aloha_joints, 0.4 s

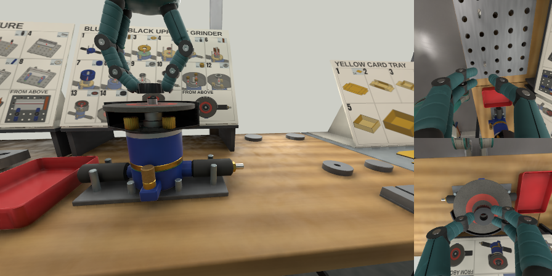R joints 126 37 -71 97 106 -94 0, 424 46 168, -1 2 -100, 0 100 2, 28, tips 0 -23 145, 12 22 147, -12 22 146. L joints 114 118 -74 113 -69 99 14, 373 452 195, 0 0 -100, 98 -17 0, 19, tips 0 19 145, 12 -18 146, -12 -18 147. Torso joints 394. Base. Head -6 16. Camera 190 -10 148, 96 -10 -27, -11 -99 0
[1.986, 2.057, -1.286, 1.975, -1.202, 1.720, 0.237, 0.15, 0.000, 0.019, 0.145, 0.012, -0.018, 0.146, -0.012, -0.018, 0.147, 2.202, 0.639, -1.233, 1.696, 1.842, -1.649, -0.008, 0.22, 0.000, -0.023, 0.145, 0.012, 0.022, 0.147, -0.012, 0.022, 0.146, 0.394, 0.000, 0.000, 0.000, -0.107, 0.276]

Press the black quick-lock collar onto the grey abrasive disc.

[1.986, 2.057, -1.286, 1.975, -1.201, 1.720, 0.237, 0.15, 0.000, 0.020, 0.145, 0.012, -0.019, 0.146, -0.012, -0.018, 0.147, 2.191, 0.643, -1.236, 1.703, 1.832, -1.642, -0.009, 0.11, 0.000, -0.003, 0.137, 0.012, 0.005, 0.141, -0.012, 0.006, 0.141, 0.394, 0.000, 0.000, 0.000, -0.108, 0.276]
